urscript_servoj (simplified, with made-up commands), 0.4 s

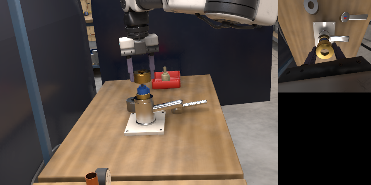R joints -40 108 90 96 -108 -88 -160, 755 -83 164, 0 0 -100, -97 -26 0, 51. Torso joints 655. Base. Camera 598 829 431, 17 -93 -33, -98 -15 -10
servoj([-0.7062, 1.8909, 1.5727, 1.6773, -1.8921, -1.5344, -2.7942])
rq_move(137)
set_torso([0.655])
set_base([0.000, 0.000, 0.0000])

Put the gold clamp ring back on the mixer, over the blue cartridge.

servoj([-0.7068, 1.8658, 1.5912, 1.6919, -1.8642, -1.5140, -2.7986])
rq_move(172)
